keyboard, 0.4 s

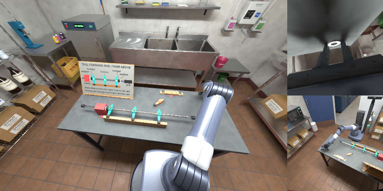R 653 660 577, 70 71 10, -14 0 99, 30. Base. Head 8 48. Camera 1526, 0 74 67, 100 0 0

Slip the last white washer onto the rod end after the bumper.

> a1 r9 x30
